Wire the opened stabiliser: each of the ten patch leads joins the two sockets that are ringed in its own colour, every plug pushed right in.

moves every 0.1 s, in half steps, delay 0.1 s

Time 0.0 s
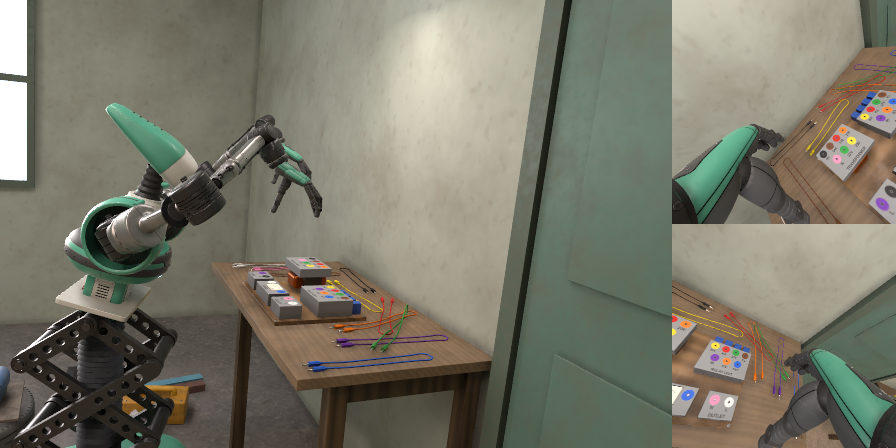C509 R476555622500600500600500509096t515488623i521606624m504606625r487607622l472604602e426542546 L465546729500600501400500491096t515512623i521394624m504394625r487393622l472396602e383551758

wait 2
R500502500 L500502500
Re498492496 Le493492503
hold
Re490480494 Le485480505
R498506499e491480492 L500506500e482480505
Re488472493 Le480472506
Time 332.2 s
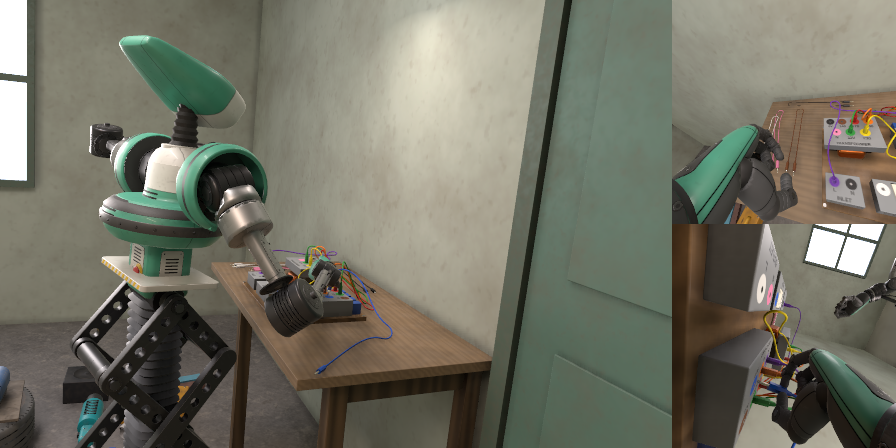C509 R508610650556539573425487565000t519535606i522556608m506546562r490543556l478542551e484590518 L429570718524595482441500420010t517471606i518435608m507457574r490460566l479461560e322522679

hold
hold
R503496499496500491500e489508502
R504494498495500485500
R503496499496500488500t504512494
R500502500
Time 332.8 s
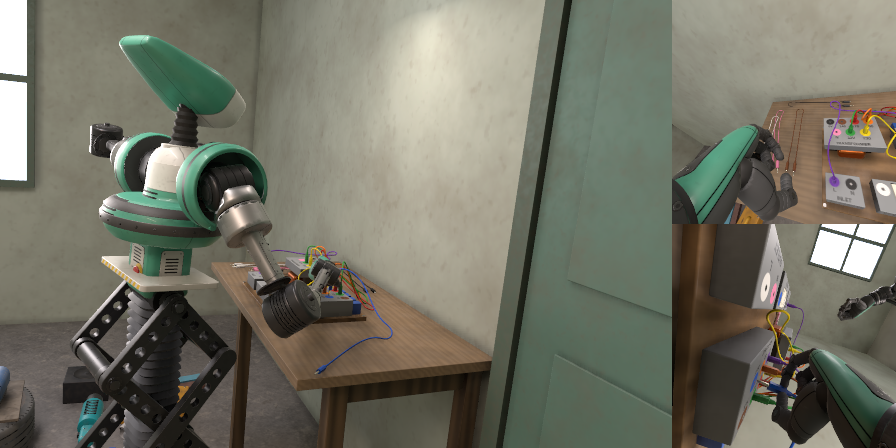C509 R508610650559538572425492566000t519535606i522556608m506546562r490543556l478542551e483591518 L429570718524595482441500420010t517471606i518435608m507457574r490460566l479461560e322522679

hold
hold
hold
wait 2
R503498499
R506500499
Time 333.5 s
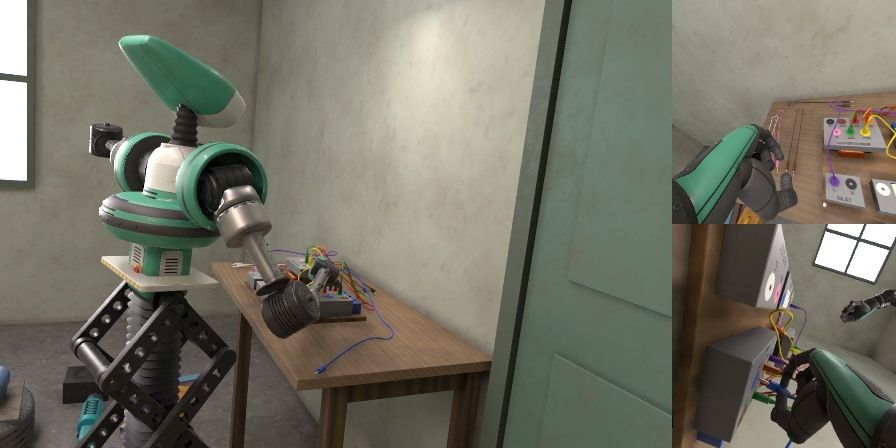C509 R508610650559537571425494566000t520535606i522556608m506546562r490543556l478542551e483592518 L429570718524595482441500420010t517471606i518435608m507457574r490460566l479461560e322522679

R506504499
R503506499
R498506499
R499506497
hold
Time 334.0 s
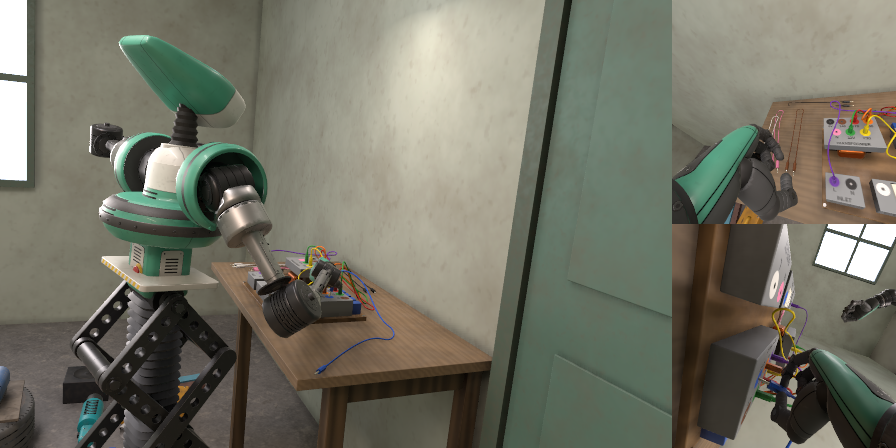C509 R509611649559537572425494566000t520535606i522556608m506546562r490543556l478542551e483591518 L429570718524595482441500420010t517471606i518435608m507457574r490460566l479461560e322522679

R499504497t503514493i500486490
Rt503517491i500484488
Rt504519489i502482487
Rt504521487i504482486
Rt504524485i505480484
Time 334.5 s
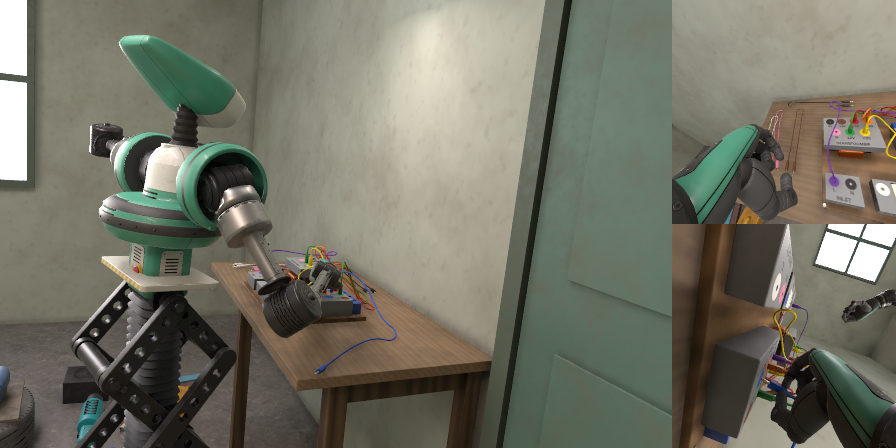C509 R509612649559537571425494566000t521535606i519556608m506546562r490543556l478542551e484591517 L429570717524595482441500420010t517471606i518435608m507457574r490460566l479461560e322522679

Rt504524484i506479483
hold
hold
R497500501
R495500497
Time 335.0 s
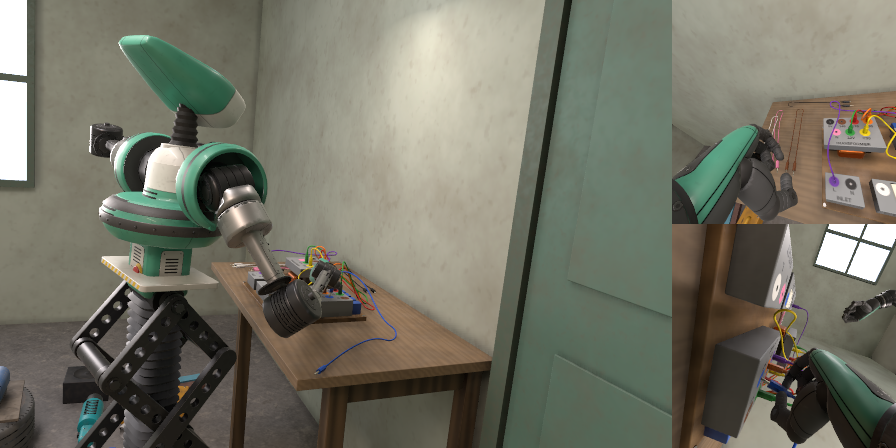C509 R509612649559537571425495565000t521535606i519556608m506546562r490543556l478542551e484591517 L429570717524595482441500420010t517471606i518435608m507457574r490460566l479461560e322522679

R494502494
R495502492
hold
hold
hold
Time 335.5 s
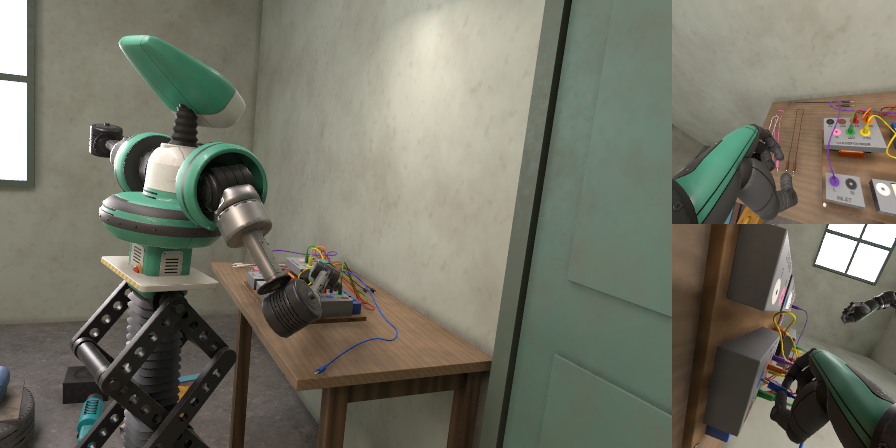C509 R509611647559537571425494566000t521536606i519555608m506546562r490543556l478542551e483590516 L429570718524595482441500420010t517471606i518435608m507457574r490460566l479461560e322522679

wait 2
Rt502524484
hold
R498506499
R500512500
R501518498
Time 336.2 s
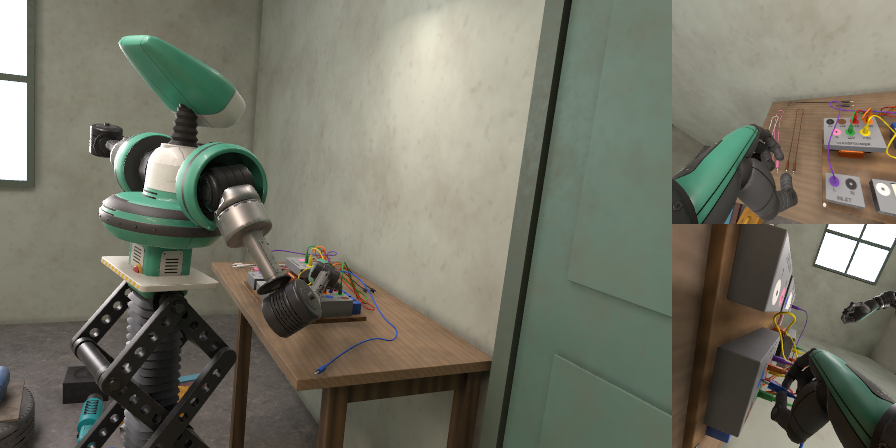C509 R509612647559537572425494566000t521536606i519556608m506546562r490543556l478542551e483590516 L429570717524595482441500420010t517471606i518435608m507457574r490460566l479461560e322522679

R501522498
R502526497
R504532498t504523485i506478482
R504536498t502523484
R507536497
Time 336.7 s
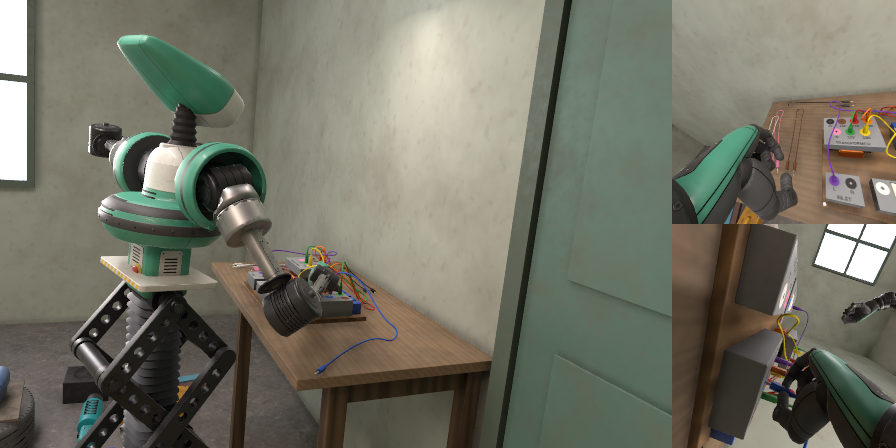C509 R508614647559536572425494565000t518537605i518557608m506546562r490543556l478542551e484589515 L429570717524595482441500420010t517471606i518435608m507457574r490460566l479461560e322522679

R508536498
R510534499
R510536499
hold
R507526500t507520487
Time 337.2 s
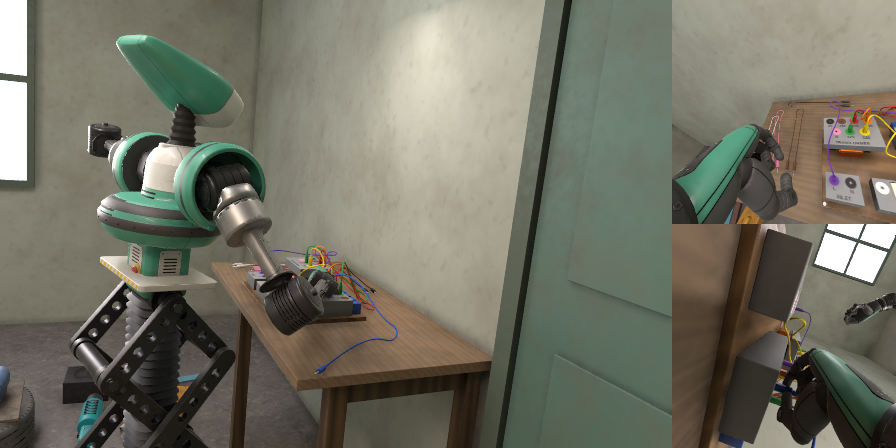C509 R508617647559536572425493565000t514538603i518558608m506546562r490543556l478542551e485588515 L428570717524595482441500420010t517471606i518435608m507457574r490460566l479461560e322522679

R506514502
R506510502
R506510502
hold
hold
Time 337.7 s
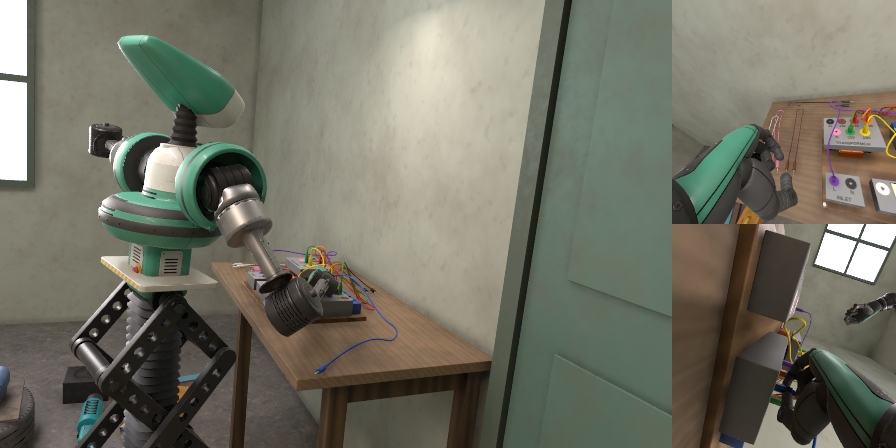C509 R508617647559537572425493565000t514538604i518558608m506546562r490543556l478542551e484589515 L429570717524595482441500420010t517471606i518435608m507457574r490460566l479461560e322522679

hold
R502502501500500500500
hold
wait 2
R500500500500500500500
hold
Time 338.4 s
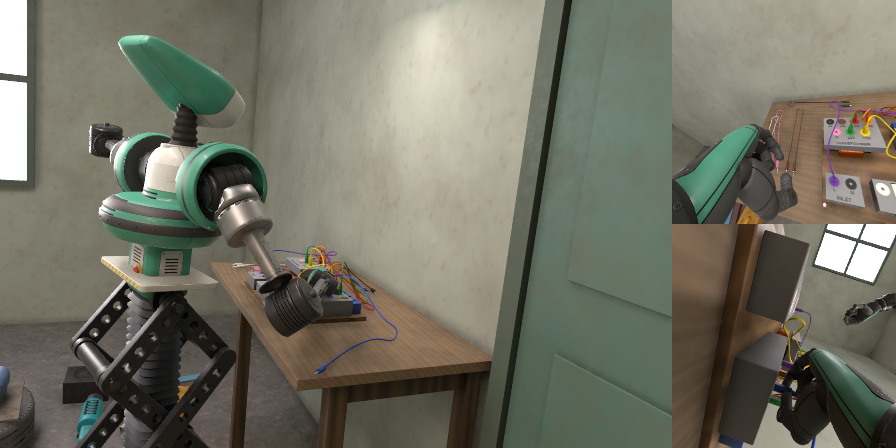C509 R508617647559537572425493565000t514538604i518558608m506546562r490543556l478542551e484589515 L429570717524595482441500420010t517471606i518435608m507457574r490460566l479461560e322522679

hold
hold
R500500500
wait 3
Rt505518489i505480486
Rt502507497i502491496
Rt500499500i500500501
Rt500499500i500501500
Rt500498499i499502499
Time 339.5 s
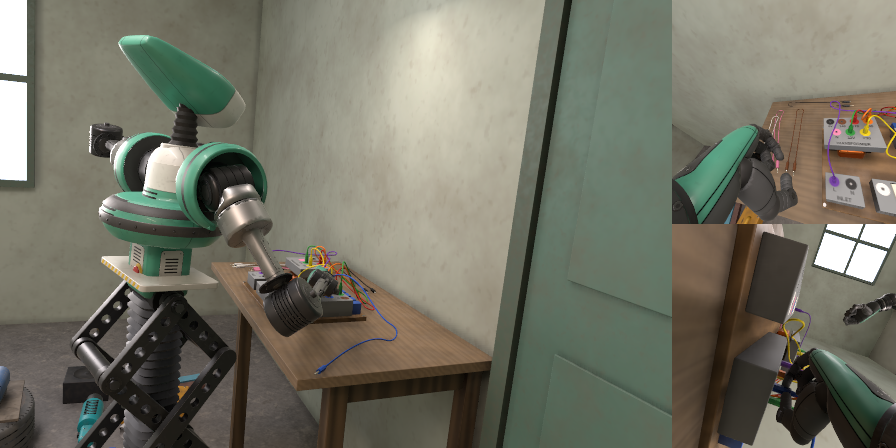C509 R508617647559537572425493565000t514537605i519558609m506546562r490543556l478542551e484589515 L429570717524595482441500420010t517471606i518435608m507457574r490460566l479461560e322522679

Rt500497500i500502499
Rt500495501i499505499m500500501r500500501l500500501
Rt501494501i499507499m500499505r500498504l500499504
Rt502496501i499504499m500499506r500499503l501497504
Rt503498501i500501500m500500506r500498506l500499504
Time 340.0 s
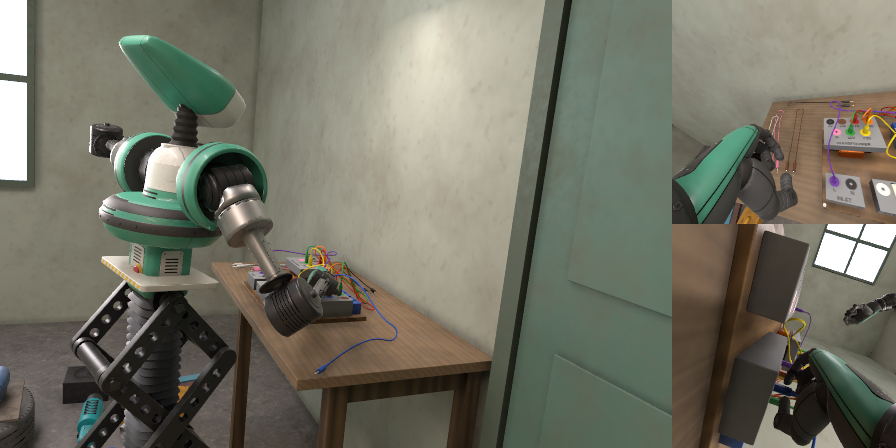C509 R508617647559537572425493565010t515530605i517565608m506545565r490542558l478541553e484589515 L429570718524595482441500420010t517471606i518435608m507457574r490460566l479461560e322522679

Rm500500506r500499505l500500502
R498500492498500499500m500499505r500500504l500500502
R493500481496500500500m500499504r500500502
R485490460490500505500r500500502l501500502
R480476438484498511500
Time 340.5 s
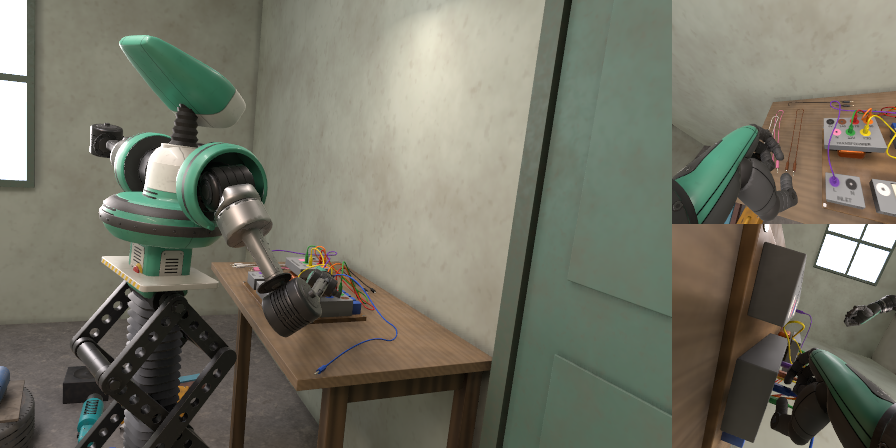C509 R507617644559538571425494565010t517529606i518565608m506544573r490541564l478539557e483589513 L429570718524595482441500420010t517471606i518435608m507457574r490460566l479461560e322522679

R485466419474496519500m500500501r500500502l500500502
R494462409462494526500
R500462398454492532500
R502464392450492534500l501500501e540390452
R504472389447492535500
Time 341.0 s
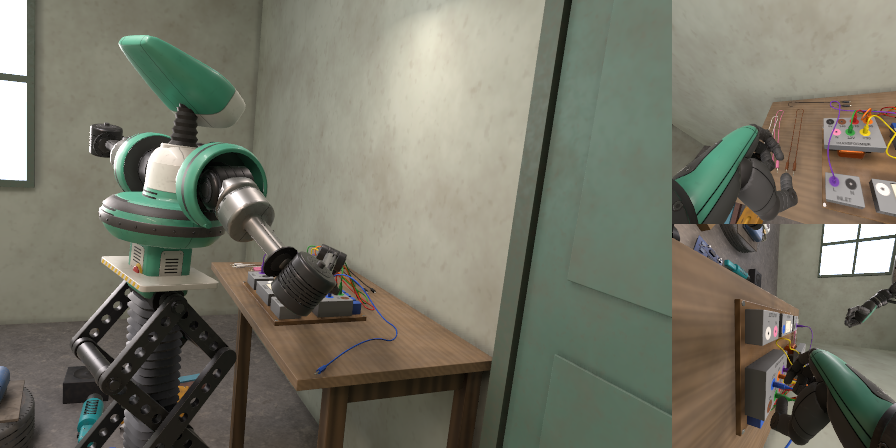C509 R504609621545569557422498563010t517529606i518565608m506543574r490540566l478539559e489572499 L429570717524595482441500420010t517471606i518435608m507457574r490460566l479461560e322522679

R501482390447492535500
R503492391447492535500
R503504391447492535500
R503516391449492536500
R503530391449492536500
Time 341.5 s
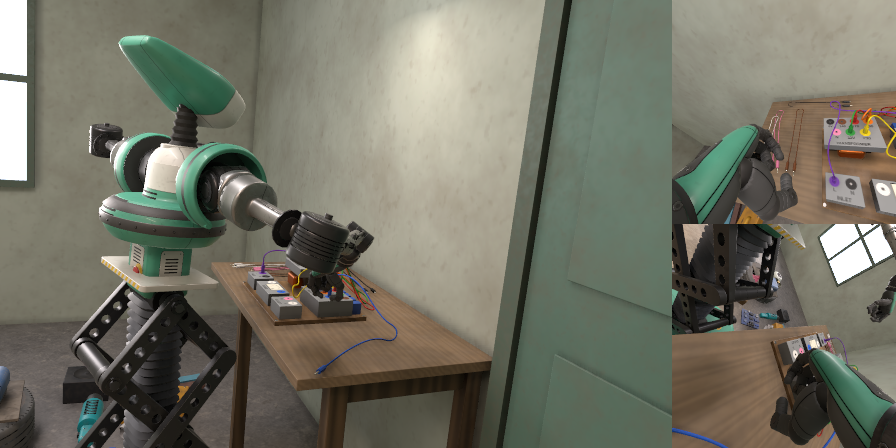C509 R503608591517596520418503557010t517529606i518565608m506543574r490540566l479539560e494550492 L429570718524595482441500420010t517471606i518435608m507457574r490460566l479461560e322522679

R501544390447492535500
R503554391447492535500
R501562394448492533500
R501570401451492533500
R499568419460494526500
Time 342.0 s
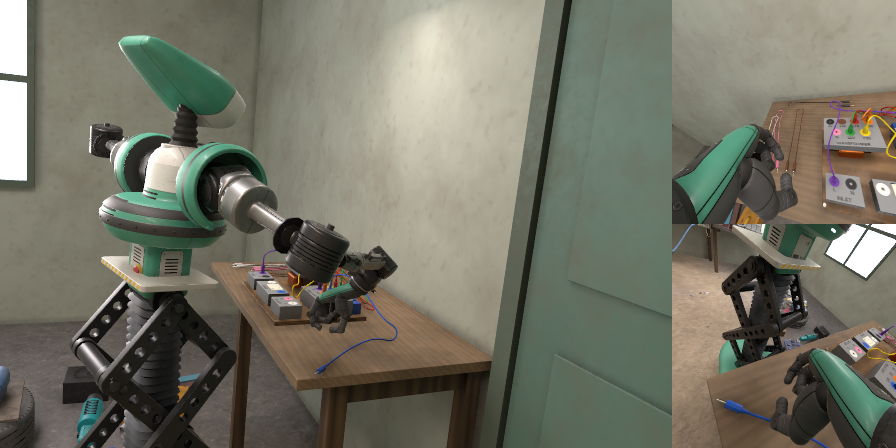C509 R503622562488596476413501550010t517529606i518565608m506543574r490540566l479539560e494555494 L429570718524595482441500420010t517471606i518435608m507457574r490460566l479461560e322522679

R501562439471494520500
R499546464481496512500
R499530483
R499514494
hold
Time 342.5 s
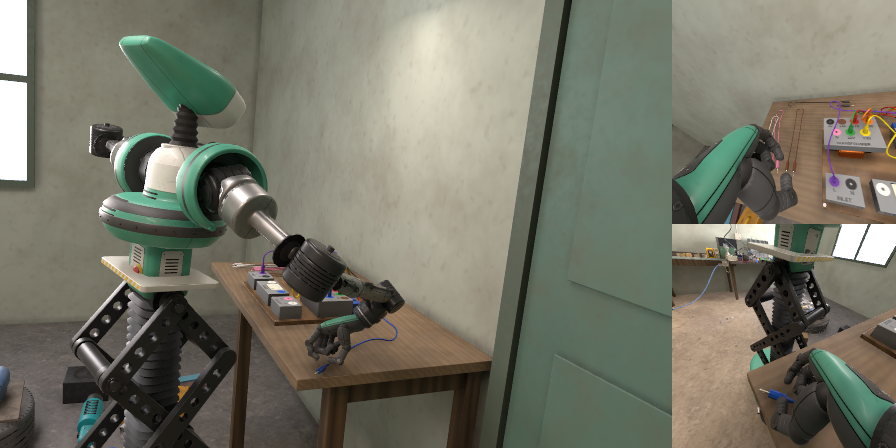C509 R503634550477588457412500547010t517529606i518565608m506543574r490540566l479539560e493565498 L429570718524595482441500420010t517471606i518435608m507457574r490460566l479461560e322522679

R499500502500500500500
hold
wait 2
R502508501
R503516502500498500500
R502520501
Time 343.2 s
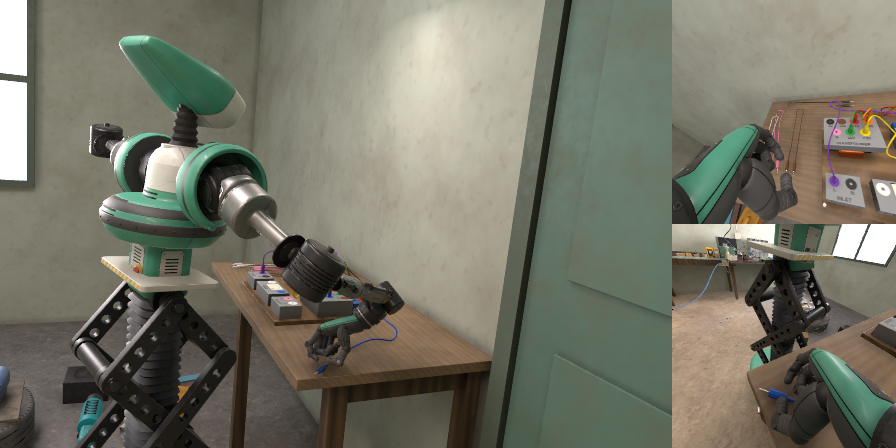C509 R503634550477588457412500547010t517529606i518565608m506543574r490540566l479539560e493565499 L429570718524595482441500420010t517471606i518435608m507457574r490460566l479461560e322522679

R501520498
R500514500
R500508500
hold
Rt500500501
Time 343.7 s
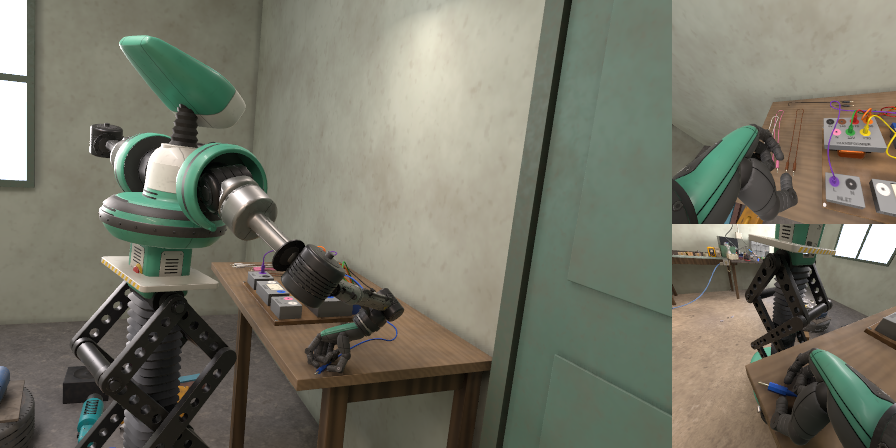C509 R503638550477588457411500546010t517529606i518565608m506543574r490540566l479539560e493568500 L429570718524595482441500420010t517471606i518435608m507457574r490460566l479461560e322522679

Rt500505501i500495500
hold
Rt500504500i501495500
Ri501495500
Rt499501500i500495500
Rt499502500i500495500
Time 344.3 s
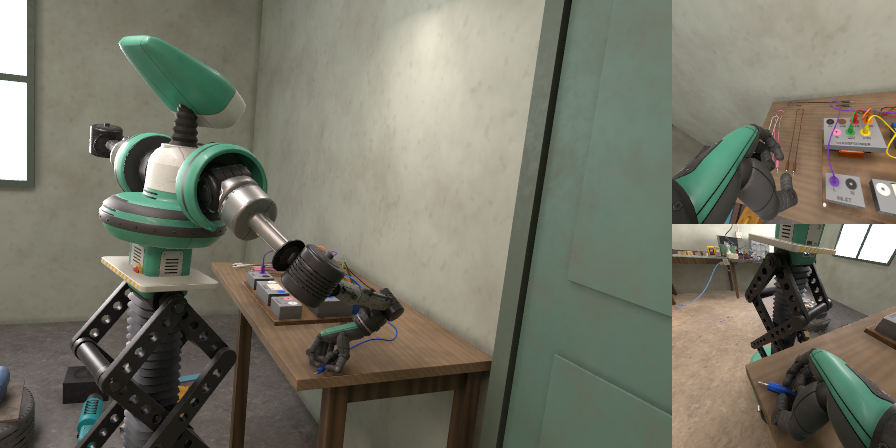C509 R503638550478588457411500546003t518534606i519559608m506543574r490540566l479539560e493568500 L429570718524595482441500420010t517471606i518435608m507457574r490460566l479461560e322522679

Rt500503498i501496498r500500499
Rt501512493i503488492m500500497r500500497l500500498
Rt503521486i505481485
Rt502519489i504482488m500500497r500500497l501500497
Rt501514493i503486492m500500497r500500497
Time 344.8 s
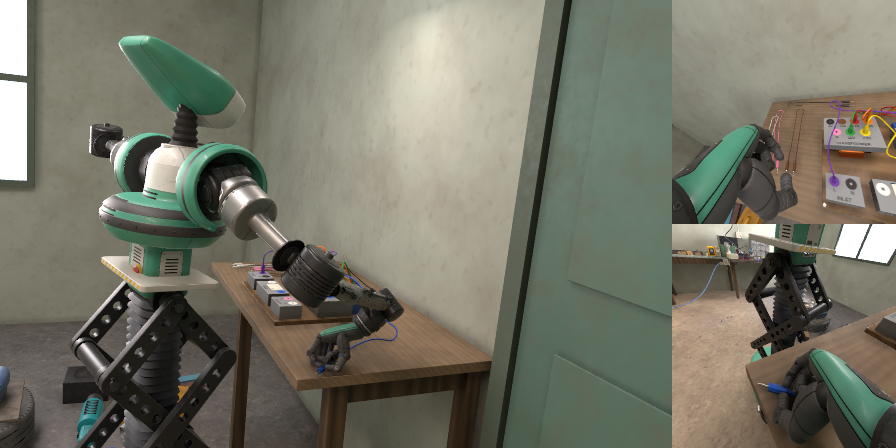C509 R503639550478588457411500546000t518535605i519556607m507544572r490540564l479540558e493568500 L429570718524595482441500420010t517471606i518435608m507457574r490460566l479461560e322522679

Rt501510495i502489494m500500497r500500497l501500498
Rt501511494i502488493m500500497r500500497l500500498
Rm500500497r500500497l500500498
Rm500500497l500500498
Rt502515492i499486491m500500497r500501497l500501498
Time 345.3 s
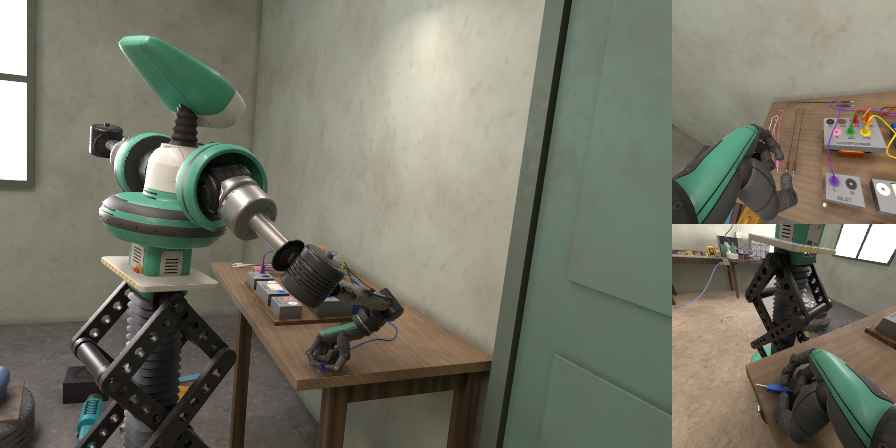C509 R503638550478588457411500546000t518535606i522556607m507544567r490540560l479540555e493568500 L429570718524595482441500420010t517471606i518435608m507457574r490460566l479461560e322522679

Rt503517490i500484489m500500497l500501498
R500502500t503519488i501482487m500501498l500501498
Rt504521486i504480486m500501498r499501499
Rt503519488i504482488r499501499l500501499
Rt503521487i504481487
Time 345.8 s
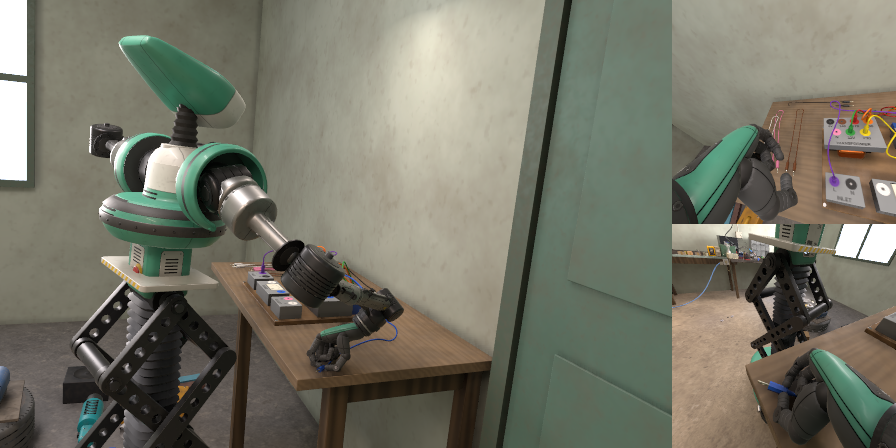C509 R503639550478588457411500546000t518536605i519556607m507544563r490541557l479541552e493568500 L429570718524595482441500420010t517471606i518435608m507457574r490460566l479461560e322522679

Rt504523485i505479484r500501499
R500498500
R499488502r500501499
R496476510506500499500t503521487i504480486
R491464530514500497500t503517490i504483489m500501499r500501499l500501499
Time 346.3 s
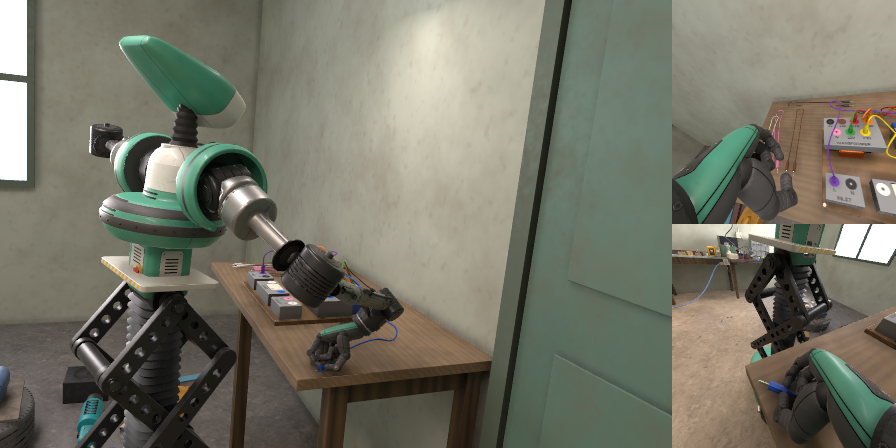C509 R503638550478588457411500546000t518536605i519556607m507545563r490542556l478542551e493568500 L429570718524595482441500420010t517471606i518435608m507457574r490460566l479461560e322522679

R482458550523498493500t502513493i503487492m500501498r500501498
R475458577535498489500t502510495i502490494m500501499r500501499
R468462596545498486500t502513493i503487492
R463462607551500487500t502516491i503485490m500500501r500500501l500499500
R464462610553500487500t502518489i503483488
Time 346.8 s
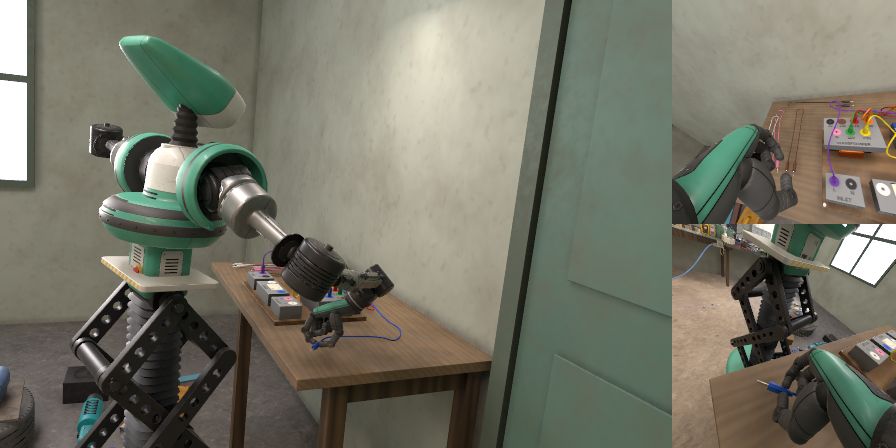C509 R498628566485597479410496544000t518535606i519556608m507546561r490543555l478543550e493564497 L429570718524595482441500420010t517471606i518435608m507457574r490460566l479461560e322522679

R463464611555500485500t503520487i505481486m500499501
R462466613555500485500t503522485i504479484l501500501e492520505
R462466613555500485500t503523484i505478483
R463466614554502482500
R463466614554504482500
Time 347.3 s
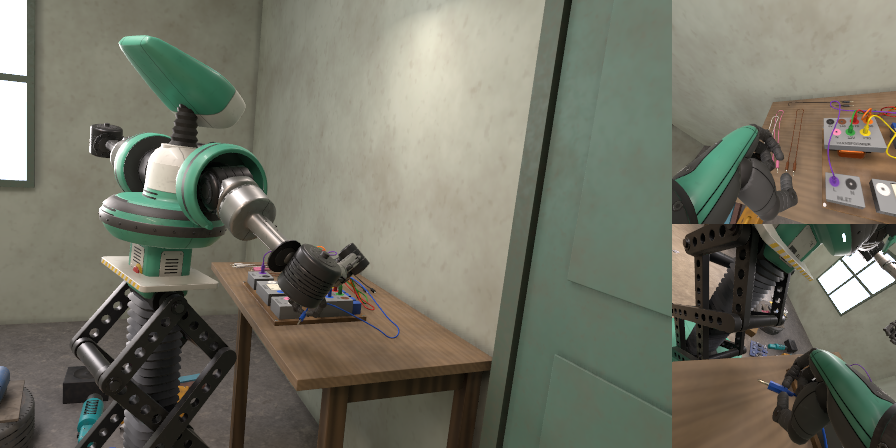C509 R489619597498597526409488539000t518536605i519556608m507545563r490543556l478542551e491569499 L429570718524595482441500420010t517471606i518435608m507457574r490460566l479461560e322522679

R462468613554504482500
R462468613553506479500
R461470615553508477500
R461468617549510474500
R459470616546512472500
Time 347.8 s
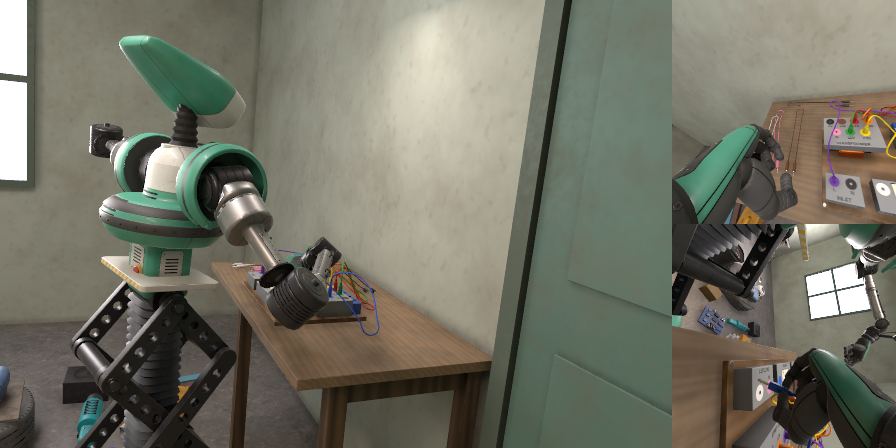C509 R479610627515574565408486537000t518536606i519556608m507545563r490543556l478542551e485583507 L429570717524595482441500420010t517471606i518435608m507457574r490460566l479461560e322522679

R460476612543514470500
R464484602538514470500
R472498582528512475500
R479512555519510481500
R488518530
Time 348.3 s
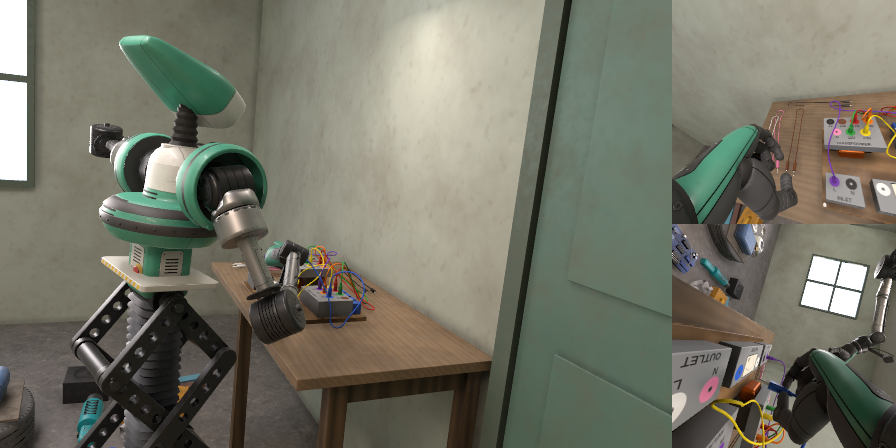C509 R471604654537542583410494544000t518536606i519556608m507545563r490543556l478542551e475598523 L429570718524595482441500420010t517471606i518435608m507457574r490460566l479461560e322522679

R495518511503502495500e481508507
R499512502
hold
hold
hold
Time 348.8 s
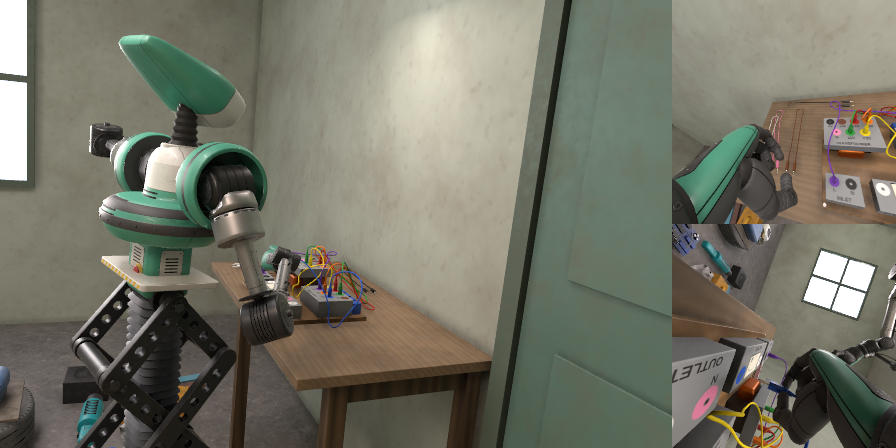C509 R470607658541537583411496546000t518536606i519556608m507545563r490543556l478542551e471601526 L429570717524595482441500420010t517471606i518435608m507457574r490460566l479461560e322522679

hold
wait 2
R501514498502500497500
R500528496504500493500
R500532496
R501524498
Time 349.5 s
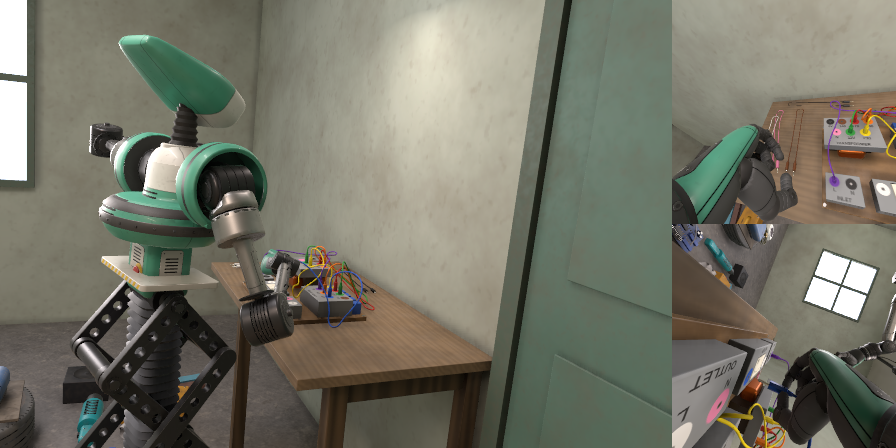C509 R470610658542534584411498546000t518536606i519556608m507545563r490543556l478542551e471600525 L429570718524595482441500420010t517471606i518435608m507457574r490460566l479461560e322522679

R500516500
R500510500
R500506500
R500506500
hold
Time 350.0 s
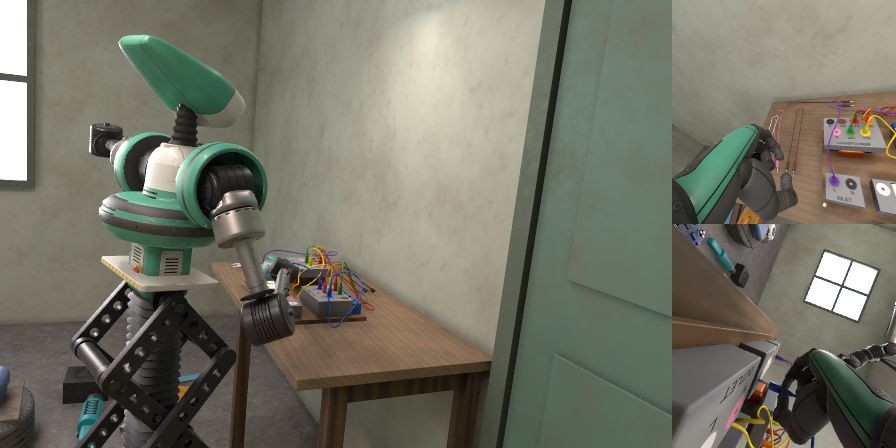C509 R470613658542534584411498546000t518536606i519556608m507545563r490543556l478542551e471600524 L429570718524595482441500420010t517471606i518435608m507457574r490460566l479461560e322522679

hold
hold
hold
hold
hold
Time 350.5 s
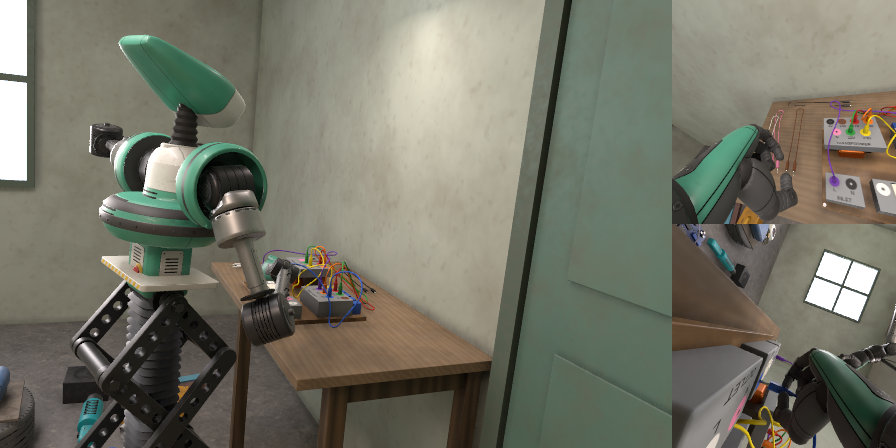C509 R470614658542534584411498546000t518536606i519556608m507545563r490543556l478542551e471600524 L429570718524595482441500420010t517471606i518435608m507457574r490460566l479461560e322522679

R499494497
R499488497
hold
R500494500
hold
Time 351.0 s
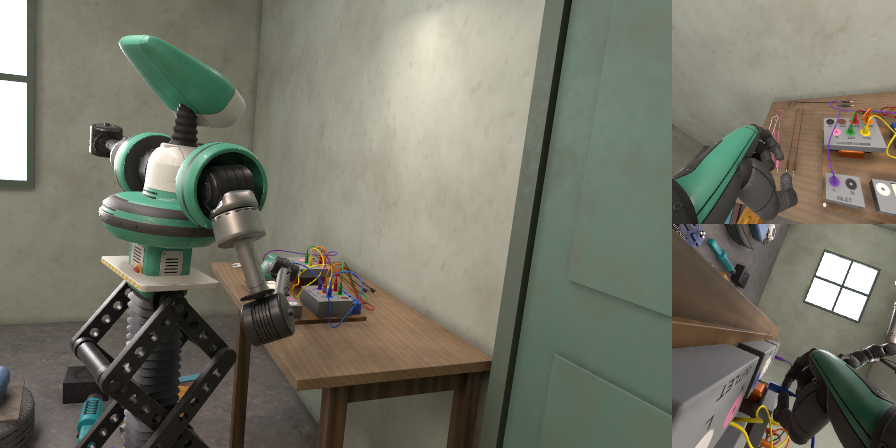C509 R470613658542534584411498546000t518536606i519556608m507545563r490543556l478542551e471600524 L429570718524595482441500420010t517471606i518435608m507457574r490460566l479461560e322522679

R500498500501500498500
hold
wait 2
R501500503
R501500506
R500504504
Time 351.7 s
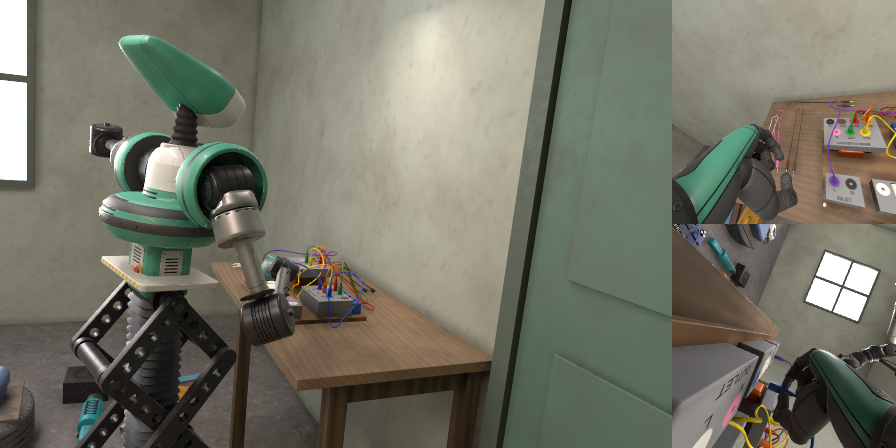C509 R470612658543533584411498546000t518536606i519556608m507545563r490543556l478542551e471600524 L429570718524595482441500420010t517471606i518435608m507457574r490460566l479461560e322522679

R499506502
R500506500
R500506500
Rt503522485i506478481
hold
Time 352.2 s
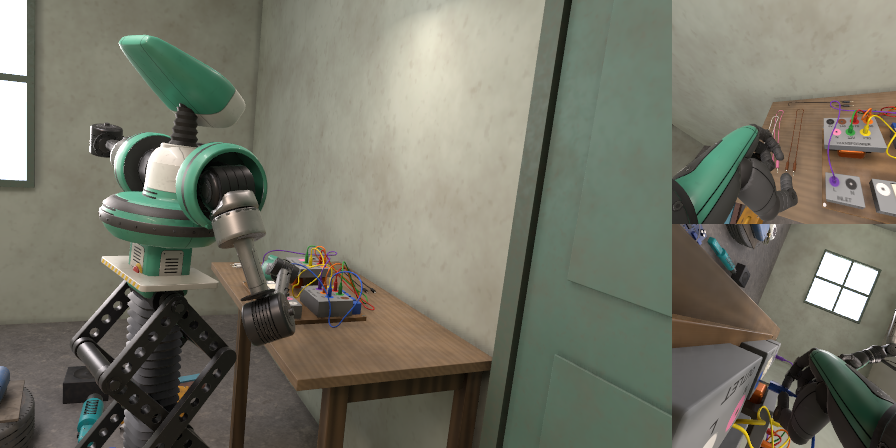C509 R470614659543533584411498546000t518536606i519556608m507545563r490543556l478542551e472600524 L429570718524595482441500420010t517471606i518435608m507457574r490460566l479461560e322522679

hold
R501506498
R502514497
R504518498
R504522498
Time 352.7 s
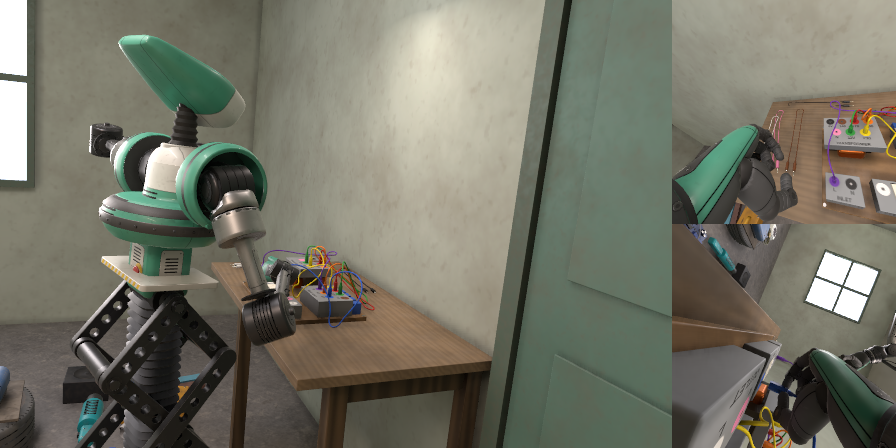C509 R470615658543533584411498546000t518536605i519556608m507545563r490543556l478542551e472600524 L429570718524595482441500420010t517471606i518435608m507457574r490460566l479461560e322522679

R503522499e500500500
R504526498e499500497
R502530497
R502534497
R504532498i505478483
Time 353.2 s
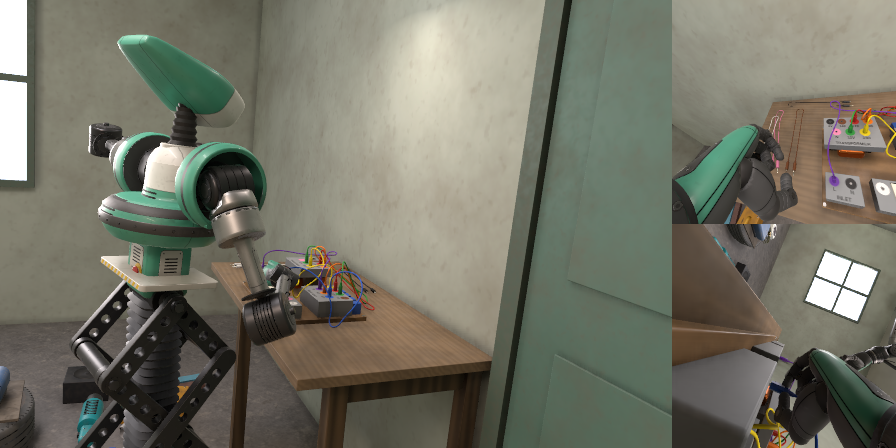C509 R470618658543533584411498546000t517536605i519556608m507545563r490543556l478542551e472600524 L429570717524595482441500420010t517471606i518435608m507457574r490460566l479461560e322522679

R504538498
R504536498
R504530498
R501520498
R501512498
